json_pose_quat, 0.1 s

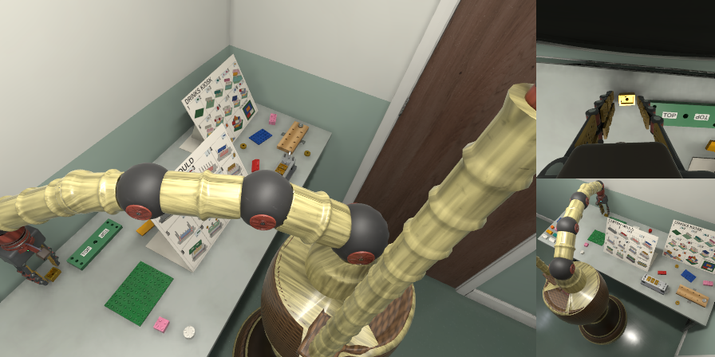R 728 432 45, 0 -1 -100, 29 -96 1, 47. Base. Camera 41 442 993, 31 -58 -75, -81 -58 11
{"arm": {"position": [0.728, 0.432, 0.045], "rotation": [0.003, 0.989, 0.146, -0.002], "gripper": 0.047}, "base": [0.000, 0.000, 0.000]}

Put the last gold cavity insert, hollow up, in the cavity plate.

{"arm": {"position": [0.728, 0.431, 0.048], "rotation": [0.002, 0.989, 0.146, -0.001]}}
